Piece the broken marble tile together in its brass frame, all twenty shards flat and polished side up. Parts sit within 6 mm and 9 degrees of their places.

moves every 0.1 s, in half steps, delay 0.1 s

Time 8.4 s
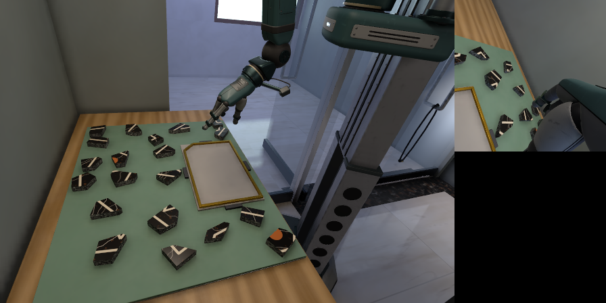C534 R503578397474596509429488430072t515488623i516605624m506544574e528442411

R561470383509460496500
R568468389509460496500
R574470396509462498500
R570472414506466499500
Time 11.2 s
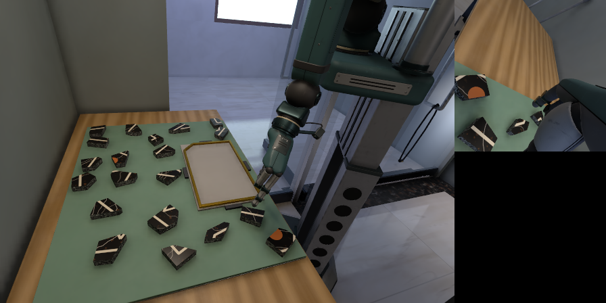C534 R527597357472596508472500404072t515488623i516605624m506544574e554458392

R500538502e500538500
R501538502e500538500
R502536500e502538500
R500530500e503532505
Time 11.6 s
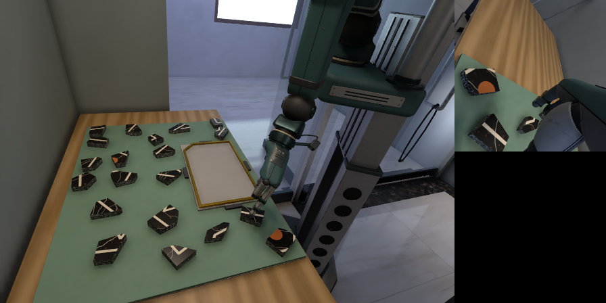C534 R527606358472596508472500404072t515488623i516605624m506544574e553467392

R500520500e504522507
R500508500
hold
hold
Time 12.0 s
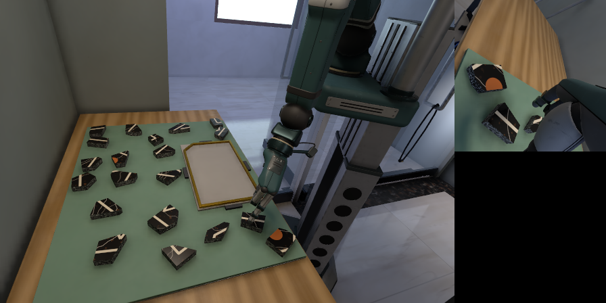C534 R527610358472596508472500404072t515488623i516605624m506544574e554472393

hold
hold
R501500496
R500500492500498500500t500505501i499495501
R500504490500496502500t500512501i499489501
